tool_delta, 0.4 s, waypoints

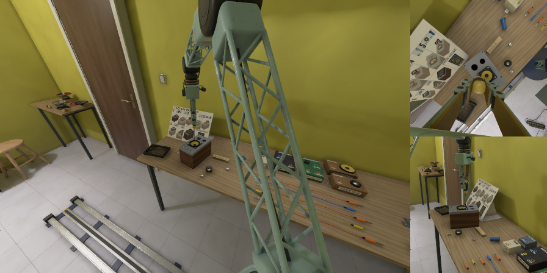R -80 410 856, 0 100 0, 13 0 -99, 30. Base. Head -24 32. Camera 722, 0 54 84, 100 0 0

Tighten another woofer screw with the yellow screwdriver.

R498501503500500575492 B500500500
